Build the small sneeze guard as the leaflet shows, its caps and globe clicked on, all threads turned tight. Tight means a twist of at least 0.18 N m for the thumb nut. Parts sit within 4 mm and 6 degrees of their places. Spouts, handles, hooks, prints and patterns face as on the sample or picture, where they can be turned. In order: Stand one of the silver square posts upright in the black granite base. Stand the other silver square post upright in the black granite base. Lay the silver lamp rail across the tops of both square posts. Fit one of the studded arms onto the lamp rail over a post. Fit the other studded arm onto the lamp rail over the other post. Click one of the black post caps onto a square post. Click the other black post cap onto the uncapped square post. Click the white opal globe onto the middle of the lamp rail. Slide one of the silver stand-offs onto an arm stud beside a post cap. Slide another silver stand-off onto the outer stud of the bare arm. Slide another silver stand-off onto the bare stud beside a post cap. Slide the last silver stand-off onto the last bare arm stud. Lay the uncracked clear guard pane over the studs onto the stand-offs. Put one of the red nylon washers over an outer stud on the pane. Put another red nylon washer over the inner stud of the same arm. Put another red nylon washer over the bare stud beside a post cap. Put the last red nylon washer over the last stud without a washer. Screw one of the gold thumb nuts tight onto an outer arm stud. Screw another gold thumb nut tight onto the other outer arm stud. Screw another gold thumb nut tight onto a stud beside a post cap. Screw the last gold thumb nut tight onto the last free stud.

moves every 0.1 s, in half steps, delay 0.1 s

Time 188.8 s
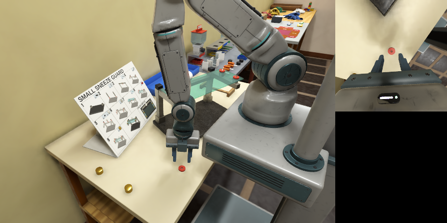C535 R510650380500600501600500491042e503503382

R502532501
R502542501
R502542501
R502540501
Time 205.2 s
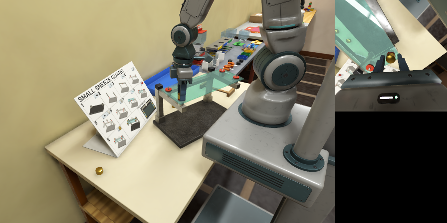C535 R511604418498600503515504401036e552470393

R500498500501416498500
R502498501502394497500
R500500500503388495500
R500500500505388496500
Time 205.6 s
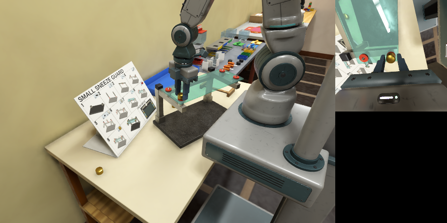C535 R511604418498600503566504425034e553470395

R500500500504388498500
R502500501502388497500
R500500500503388495500
R500500500503388495500
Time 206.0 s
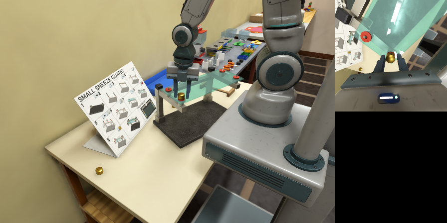C535 R511604418498600503600502505034e554470397

R500500500502388497500
R502500501502388497500
R500500500502388497500
R500500500503388495500
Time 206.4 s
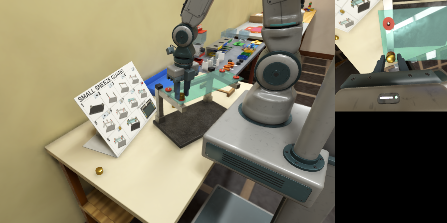C535 R511604418498600503573500568034e555470398

R500500500505388496500
R500500500504388498500
R500500500502388497500
R502500501503388495500
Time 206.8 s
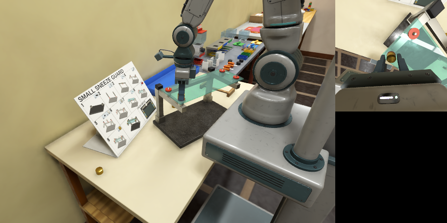C535 R511604418497600503493497600034e556470401

R502500501503388495500
R500500500503388495500
R500500500502388497500
R499500502502388497500
